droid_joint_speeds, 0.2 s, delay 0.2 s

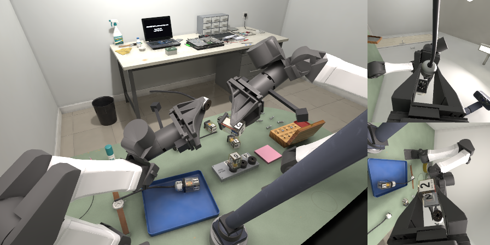R joints 41 -38 114 52 43 49, 111 -64 305, -6 90 -42, -23 40 89, 34. L joints 53 -21 156 -70 51 -88, 215 -25 323, -8 -94 34, -23 35 91, 31. Camera -203 212 611, 74 -33 -59, -42 -91 -2

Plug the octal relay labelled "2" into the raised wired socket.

[-0.01, 0.00, -0.02, 0.04, -0.02, -0.02, 0.68, 0.00, 0.01, 0.00, -0.02, 0.01, 0.00, 0.72]
